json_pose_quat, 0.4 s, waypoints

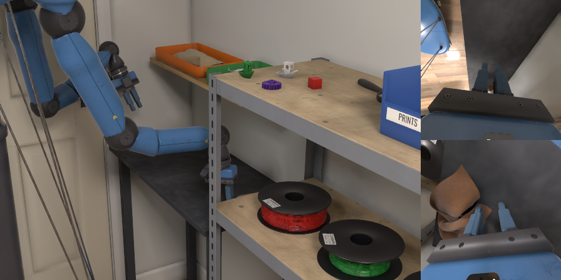R 540 -250 14, 6 -7 -100, -61 78 -9, 34. L 464 253 210, 29 -34 -90, 95 0 30, 17. Base. Camera -366 -1725 899, 47 81 -36, 86 -50 0
{"right": {"position": [0.540, -0.250, 0.014], "rotation": [0.014, -0.326, 0.944, -0.043], "gripper": 0.034}, "left": {"position": [0.464, 0.253, 0.210], "rotation": [0.228, 0.706, 0.670, -0.013], "gripper": 0.017}, "base": [0.000, 0.000, 0.000]}

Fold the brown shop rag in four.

{"right": {"position": [0.542, -0.253, 0.012], "rotation": [0.019, -0.326, 0.944, -0.048], "gripper": 0.028}, "left": {"position": [0.465, 0.253, 0.210]}}
